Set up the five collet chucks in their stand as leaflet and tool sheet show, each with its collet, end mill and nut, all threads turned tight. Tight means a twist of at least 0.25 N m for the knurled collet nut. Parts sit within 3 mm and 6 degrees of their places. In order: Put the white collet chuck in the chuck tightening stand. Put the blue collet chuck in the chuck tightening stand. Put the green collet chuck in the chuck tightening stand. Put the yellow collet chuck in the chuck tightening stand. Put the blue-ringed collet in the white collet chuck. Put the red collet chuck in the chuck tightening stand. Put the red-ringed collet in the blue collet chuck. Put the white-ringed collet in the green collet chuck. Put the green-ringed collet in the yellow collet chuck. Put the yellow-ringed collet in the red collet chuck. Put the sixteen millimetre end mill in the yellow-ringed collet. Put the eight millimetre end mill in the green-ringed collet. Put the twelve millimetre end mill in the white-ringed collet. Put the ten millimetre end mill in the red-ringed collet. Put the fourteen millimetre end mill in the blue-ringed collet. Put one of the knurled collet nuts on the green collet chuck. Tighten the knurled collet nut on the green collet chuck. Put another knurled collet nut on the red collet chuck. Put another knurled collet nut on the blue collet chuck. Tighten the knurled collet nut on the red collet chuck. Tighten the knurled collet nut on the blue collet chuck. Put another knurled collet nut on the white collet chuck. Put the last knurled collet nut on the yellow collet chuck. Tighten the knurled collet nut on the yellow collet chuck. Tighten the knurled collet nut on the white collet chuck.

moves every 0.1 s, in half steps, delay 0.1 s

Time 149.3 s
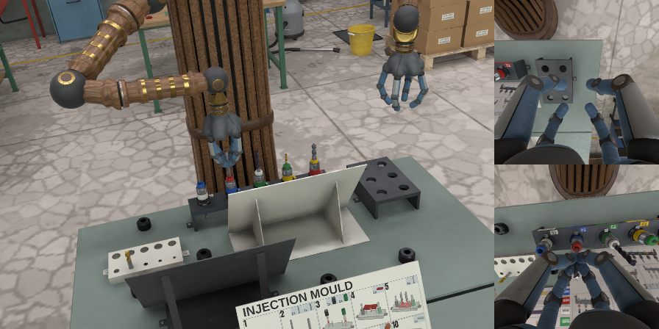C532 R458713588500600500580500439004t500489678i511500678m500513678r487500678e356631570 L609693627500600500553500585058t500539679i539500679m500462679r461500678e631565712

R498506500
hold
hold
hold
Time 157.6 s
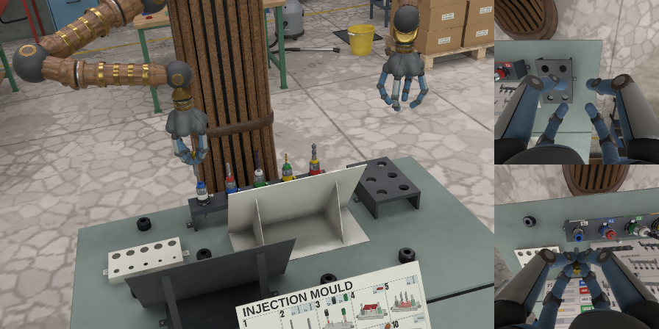C532 R434702580500600499580500440008t500486678i514500677m500514678r486500677e330614583 L609693627500600500553500585058t500539679i539500679m500462679r461500678e631565712

R502496508
hold
hold
R498500500
hold
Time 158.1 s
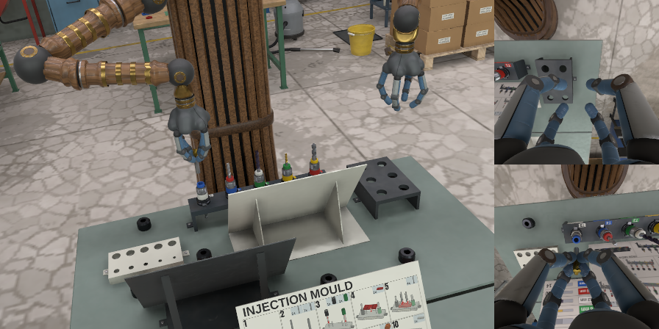C532 R435702581500600500580500440008t500486678i514500677m500514678r486500677e332614582 L609693627500600500553500585058t500539679i539500679m500462679r461500678e631565712

hold
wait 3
R495520505e502504500
R496540509
R497546511
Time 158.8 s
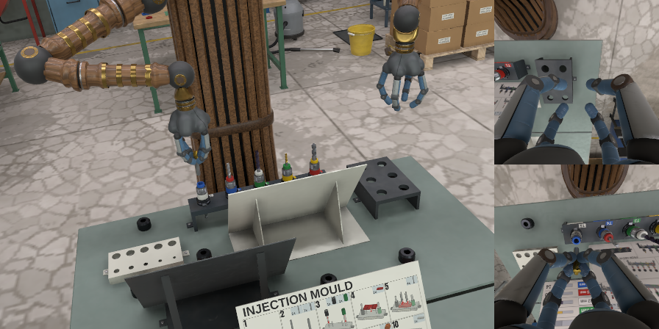C532 R434705581500600500580500440008t500486678i514500677m500514678r486500677e332615582 L609693627500600500553500585058t500539679i539500679m500462679r461500678e631565712

R496538509
R495528505
R497518505
R499512502
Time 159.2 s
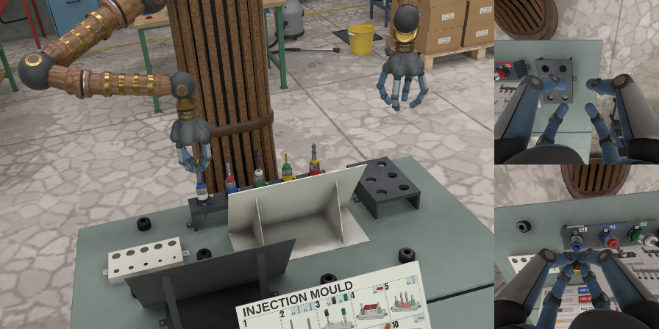C532 R434713583500600500580500440008t500486678i514500677m500514678r486500677e332620583 L609693627500600500553500585058t500539679i539500679m500462679r461500678e631565712

R499512502
hold
hold
hold
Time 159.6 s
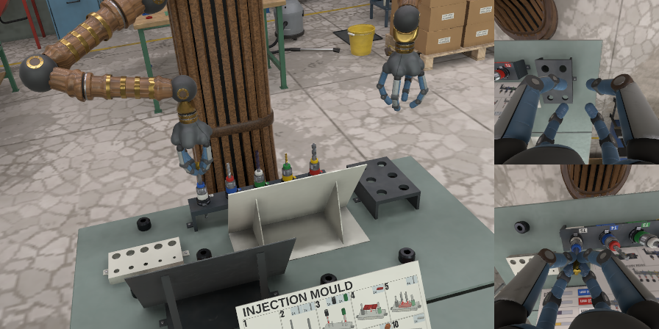C532 R434715583500600500580500440008t500486678i514500677m500514678r486500677e333622584 L609693627500600500553500585058t500539679i539500679m500462679r461500678e631565712

hold
R496512501
R496528501
R496534501
R497532503
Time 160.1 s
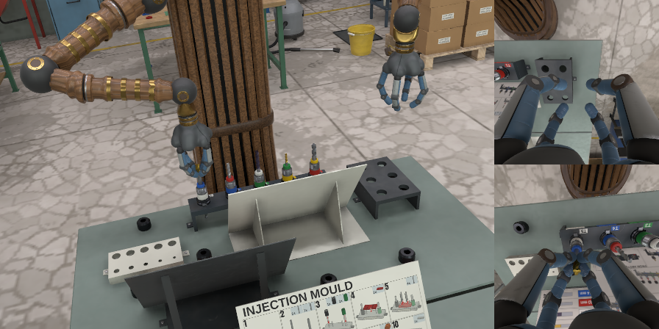C532 R434718583500600500580500440008t500486678i514500677m500514678r486500677e333623584 L609693627500600500553500585058t500539679i539500679m500462679r461500678e631565712

R499528502
R497524503t500508495i486500492m499486492r513500493
R497514503t500503499i495500498m500495498r505500498
Rt500499500i501500500m500501500r499500500
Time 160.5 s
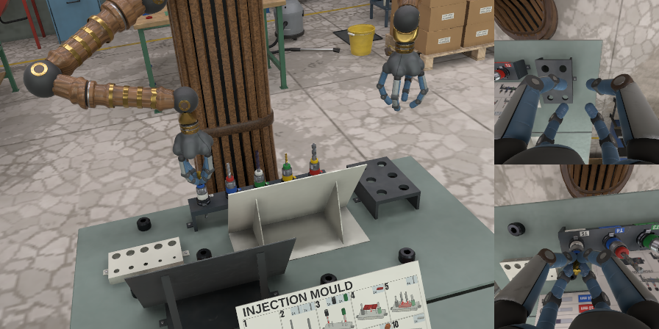C532 R434725583500600500580500440008t500486678i514500677m500514678r486500677e333627585 L609693627500600500553500585058t500539679i539500679m500462679r461500678e631565712

Rt500499500i501500500m500501500r499500500
R498498500t500498499i502500499m500502499r498500499
R496476499t500498499i502500499m500502499r498500499
R493450498t500494500i506500500m500506500r494500500e492464492
